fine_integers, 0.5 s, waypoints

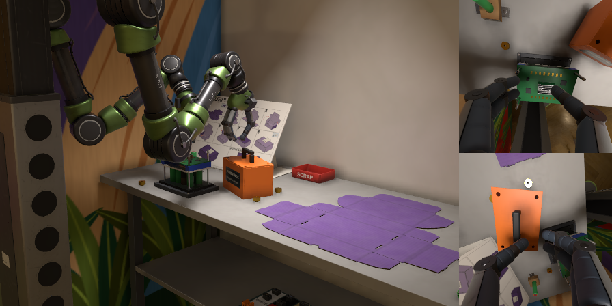R 522 -144 988, -11 1 -99, -98 18 11, 22, tips 0 -20 145, 12 19 146, -12 19 147. L 449 28 972, 1 0 -100, 1 -100 0, 49, tips 0 33 146, 12 -33 147, -12 -33 147. Base. Camera -584 -1236 1285, 68 70 -22, 72 -70 1
52183,-14421,98811,19623,-23520,-1131,2169,0,-1990,14473,1152,1892,14609,-1151,1886,14660,44870,2760,97199,-31372,-123,-102,4938,0,3337,14557,1152,-3322,14698,-1151,-3300,14702,0,0,0

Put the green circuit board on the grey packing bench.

48488,-11967,97292,21635,-21599,-1174,2341,0,-2037,14559,1151,2007,14629,-1151,1986,14617,42277,266,96202,-31409,-119,-50,4911,0,3322,14564,1151,-3341,14695,-1152,-3327,14699,0,1,1
